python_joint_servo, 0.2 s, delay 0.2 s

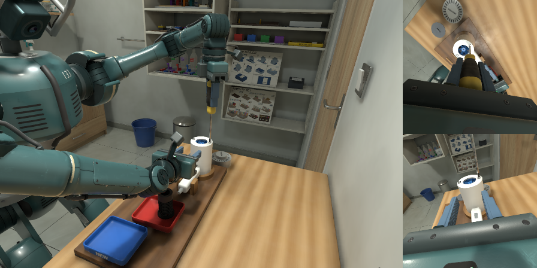R joints 98 14 -125 92 -120 -28 32, 439 158 155, -1 98 -17, 100 1 -1, 46. L joints 120 49 -99 92 110 -102 -97, 466 260 289, 1 -1 -100, 63 -77 1, 29. Torso joints 365. Base. Camera 691 -402 508, -32 84 -43, 93 37 3
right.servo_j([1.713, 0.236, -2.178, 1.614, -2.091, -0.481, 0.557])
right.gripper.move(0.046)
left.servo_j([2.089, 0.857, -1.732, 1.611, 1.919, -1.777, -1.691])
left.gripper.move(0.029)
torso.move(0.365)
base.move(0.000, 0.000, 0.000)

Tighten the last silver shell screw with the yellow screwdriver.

right.servo_j([1.717, 0.236, -2.178, 1.615, -2.090, -0.481, 0.560])
left.servo_j([2.037, 0.859, -1.660, 1.602, 1.896, -1.811, -2.619])
left.gripper.move(0.018)
torso.move(0.363)
